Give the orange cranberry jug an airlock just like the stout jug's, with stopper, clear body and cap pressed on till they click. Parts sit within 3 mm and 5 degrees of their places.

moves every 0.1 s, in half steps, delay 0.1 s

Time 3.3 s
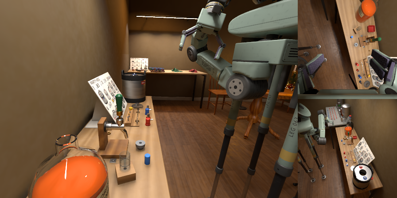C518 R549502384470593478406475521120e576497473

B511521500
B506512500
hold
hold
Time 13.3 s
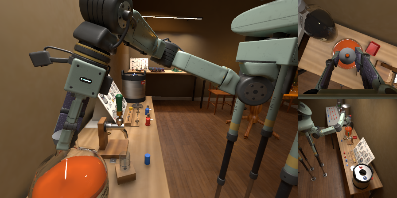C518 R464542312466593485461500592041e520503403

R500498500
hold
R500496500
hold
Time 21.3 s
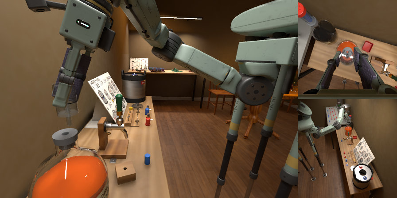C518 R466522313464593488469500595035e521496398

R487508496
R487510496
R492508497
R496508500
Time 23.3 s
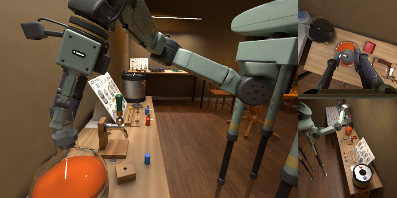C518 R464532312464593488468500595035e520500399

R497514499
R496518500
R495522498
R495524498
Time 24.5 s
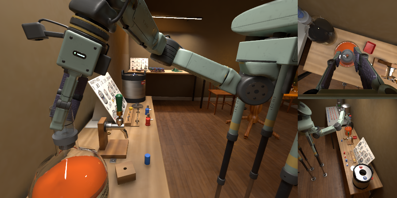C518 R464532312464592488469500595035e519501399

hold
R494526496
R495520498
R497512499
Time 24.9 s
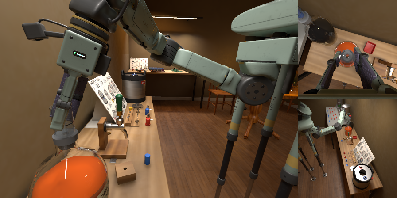C518 R464532312464592488469500595035e519501399

R497508499501500497519
R499506498
R500504500500500500500
hold
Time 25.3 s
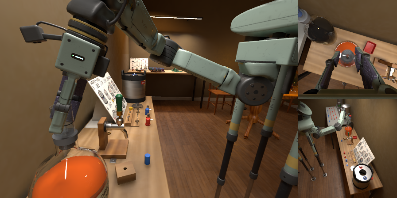C518 R464533312465593489469500595045e519501399

hold
hold
hold
hold
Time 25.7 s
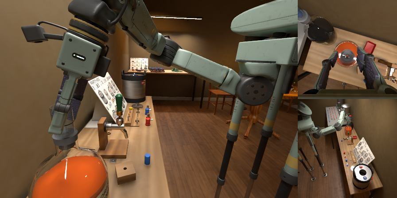C518 R464533312464593489469500595054e519501400

R511472503
R522446509
R538438521
R547458534500502496500
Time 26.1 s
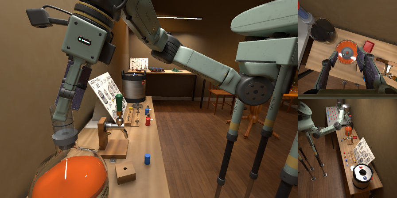C518 R467526314464593488469500595054e521498400

R549502551503502492500
R550544562503502489500
R551570568504502487500e509538570
R551576568503502485488
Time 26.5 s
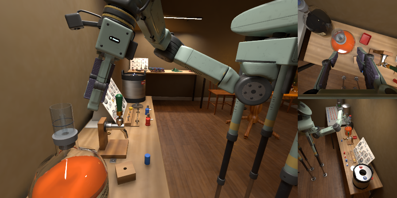C518 R478528325469594490470500595054e524497410

R547574566503504485500
R546576564505504484500
R547580566505504484500
R545578562505502484500
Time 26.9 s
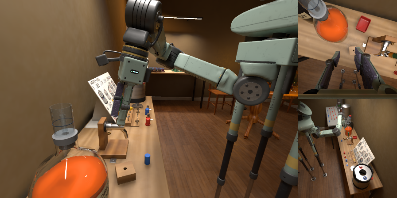C518 R488544339478597494472500596042e527505425

R545580562505502484500
R542582560505504484500
R541582558503504485500
R539582554503502485500e525550545
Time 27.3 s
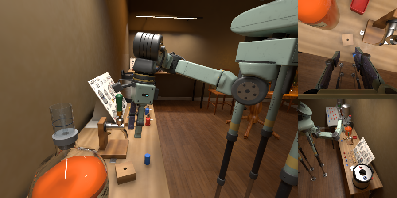C518 R497562352489599497475500597042e532514437

R537586551504502487500e525552541
R533586546503502489500e526546534
R523580536503502492500e521544528
R512560519502502495500
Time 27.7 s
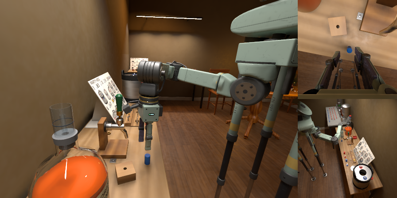C518 R505580363498600499476500597042e538525447

R505536506
R503514501501500497500
R500500500
hold
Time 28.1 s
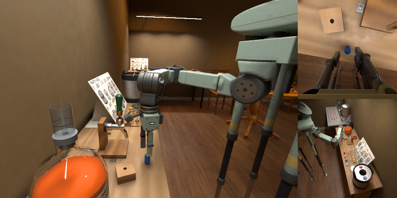C518 R506587364500600500477500597042e539530448

hold
R500512500
R500526500
R500530500
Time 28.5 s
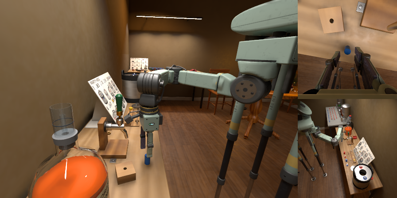C518 R506588364500600500476500597042e539530448

R500524500
R500514500
hold
R500500500
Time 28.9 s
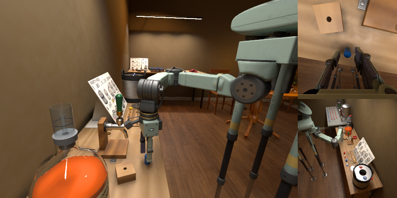C518 R506593364500600500476500597042e539532448

hold
R500500500500500500470
hold
hold
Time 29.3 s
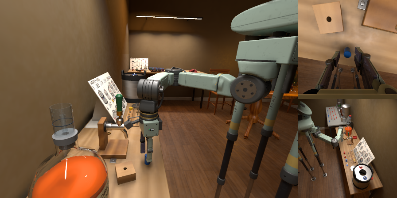C518 R506593364500600500476500597042e539532448

hold
hold
hold
hold
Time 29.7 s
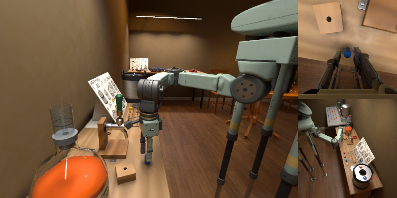C518 R506593364500600500476500597032e539532448

hold
hold
hold
hold
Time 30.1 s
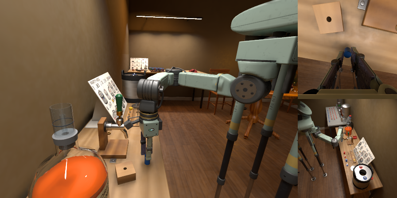C518 R506593364500600500476500597020e539532448

hold
R500494500501500502500
R503468496500498504500
R506438490497498508500
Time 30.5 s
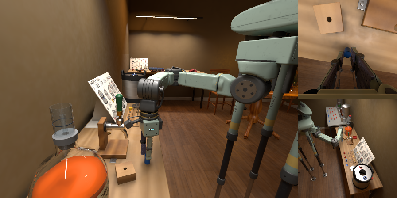C518 R506591364499600500476500597020e539532448

R503416480494496514500
R497400472492494520500
R485396463491494522500
R478398457491492522500
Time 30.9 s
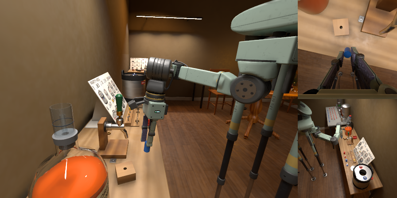C518 R506572359487599495473501596020e540524448

R469404453493492522500e483458471
R464406451496492518500e476460461
R459408447497492513500
R457412446498492510500
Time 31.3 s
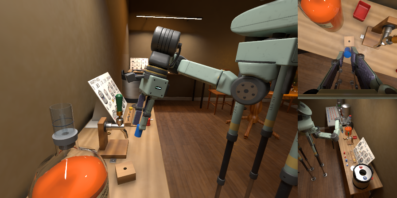C518 R499551349474596490467501594020e536514442

R454418445497492508500
R449416443497490508500
R445420441500492504500
R445424441503492501500
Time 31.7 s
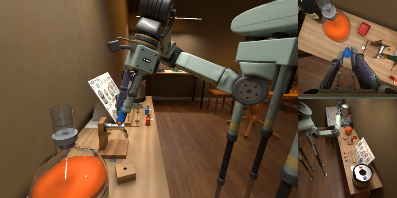C518 R489533337470595487461500592020e530504430

R445428441504492495500
R441430438505492493500
R439436437504494491500
R438444435504494491500
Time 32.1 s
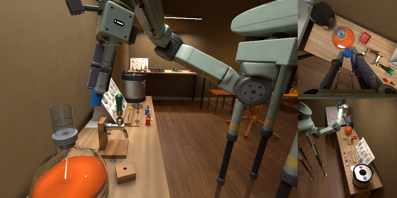C518 R477517324476596489456499590020e525495410

R448472446504496494500
R459496460503496496500
R474508480
R490506494500500500500
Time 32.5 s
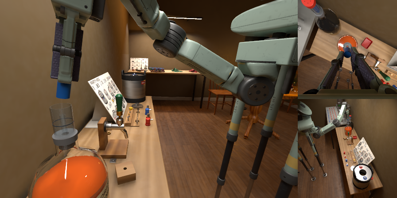C518 R467512313482598490452500588020e522491389

hold
R500502500
hold
hold
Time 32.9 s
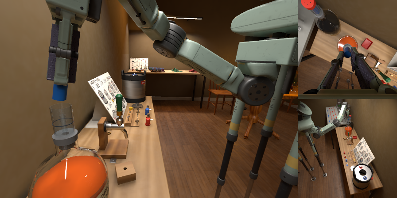C518 R466513313482598490453500588020e522492387

hold
R497510499505500493500
R495520498508500485500
R491528496510500479500
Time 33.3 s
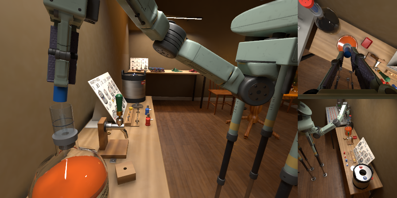C518 R466514313485599493453500588020e522492386

R491530496511500478500
R494532496510500484500
R496534497507500492500
R497524499
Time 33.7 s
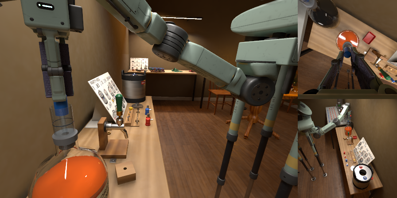C518 R464521312499600499453500588020e521495374

R497510499
R500500500499500498500
hold
R500500500
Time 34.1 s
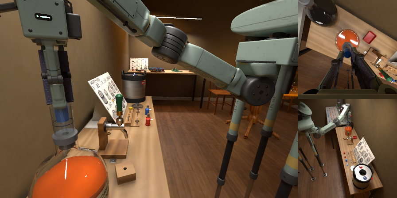C518 R464523312500600500453500588020e521496373

hold
hold
R500500500500500500514
hold
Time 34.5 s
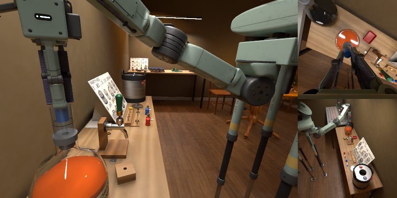C518 R464523312500600500453500588020e521496373

hold
hold
hold
hold
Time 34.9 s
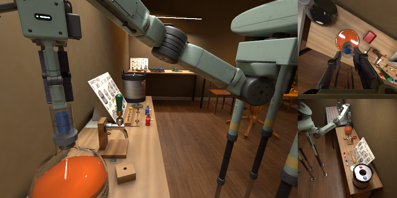C518 R464523312501600500453500588034e521496373

hold
hold
hold
R505478504499500503518
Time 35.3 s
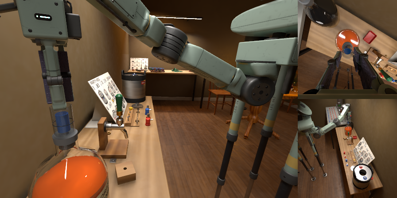C518 R464523312501600500453500588034e521496373

R510460511498500505500
R527464527494498510500
R544484543491496513500
R554494558489494517500e505504637
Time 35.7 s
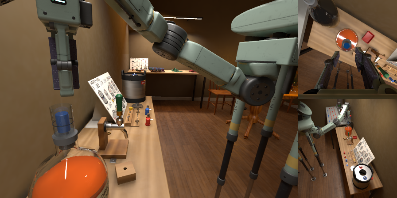C518 R468517316495600497452500588049e521493379

R565498566488492520500e515512643
R569500566488492520500
R570500567486494521500
R560500559489494517500
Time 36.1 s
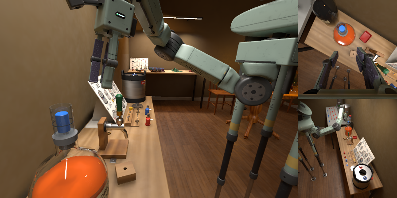C518 R482516329479597488447500585052e525495409

R546502546491494513500
R527502527495496507500
R513500512
hold
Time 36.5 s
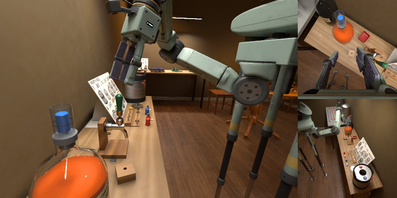C518 R490516338471594481445499583052e531498427

hold
hold
B500499500
B500498500
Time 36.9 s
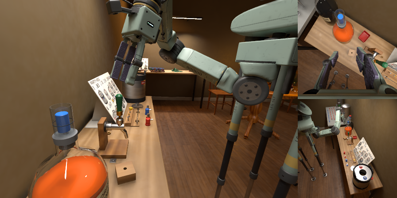C518 R490516338471594481445500583052e531498427

B500496500
B500494500
B500492500
B500490500
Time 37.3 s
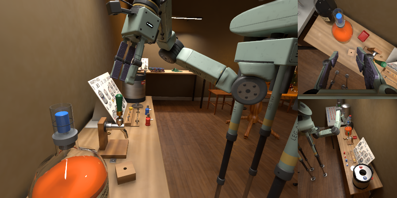C518 R490516340471594481445500583052e531498429

B500488500
B499486499
B499484499
B500482500
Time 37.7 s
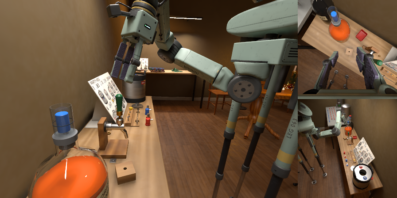C518 R488516345471594481445500583052e530498434

B500480500
B500479500
B500477499
B500475499
